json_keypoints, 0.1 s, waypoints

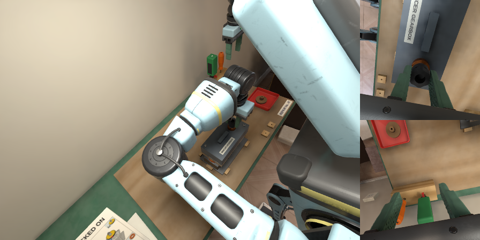R 531 -289 294, 0 0 -100, 0 100 0, 64. L 380 -47 169, 0 0 -100, 100 0 0, 29. Base. Camera 209 320 706, 51 -37 -78, -74 -65 -17
{"right": {"points": [531.4, -289.1, 414.4, 531.1, -330.9, 294.3, 531.4, -247.0, 294.4]}, "left": {"points": [379.4, -47.7, 288.9, 404.4, -47.3, 169.0, 355.3, -47.2, 168.8]}, "base": [0.0, 0.0, 0.000]}

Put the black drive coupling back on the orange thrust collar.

{"right": {"points": [531.6, -289.7, 414.2, 531.1, -331.1, 294.0, 531.2, -247.2, 294.4]}, "left": {"points": [379.5, -47.8, 282.9, 389.8, -47.2, 163.0, 369.8, -47.2, 162.9]}, "base": [0.3, 0.3, -0.001]}
